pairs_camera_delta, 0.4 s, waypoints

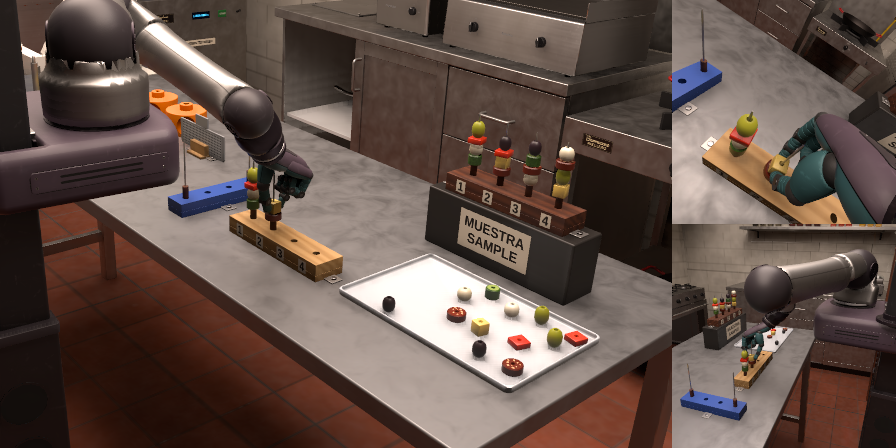R -108 -36 1481, -19 83 52, 67 -28 69, 7, tips 15 32 124, 15 63 125, 7 45 62, -10 43 56, -22 42 51. Base. Camera 657, 5 -91 -41

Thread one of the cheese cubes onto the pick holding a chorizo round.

position x=+0 y=+0 z=+0 grip=+6 thumb thumb_x=+0 thumb_y=-5 thumb_z=+0 index index_x=+0 index_y=+5 index_z=+0 middle middle_x=+0 middle_y=+0 middle_z=+0 ring ring_x=+0 ring_y=-1 ring_z=+0 little little_x=+1 little_y=-1 little_z=+1 | base forward=+0 left=+0 turn_left=+0.0
